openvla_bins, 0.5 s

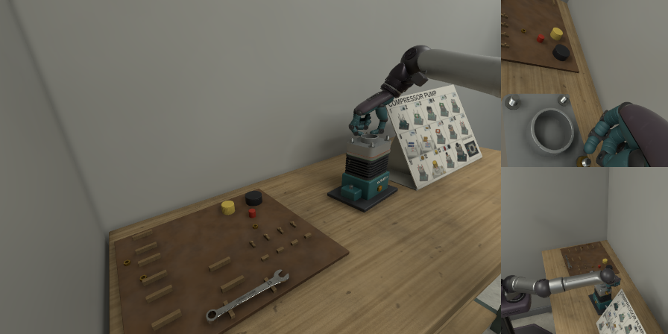R 359 -93 754, 9 91 39, -98 2 19, 7, tips 18 31 106, 18 63 108, 6 43 74, -10 40 66, -22 40 59. Base. Camera 417, -9 -91 -40

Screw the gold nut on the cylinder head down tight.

126 127 128 137 47 95 21 128 128 128 128 128 128 128 128 128 128 128 128 128 128 128 128 128 128
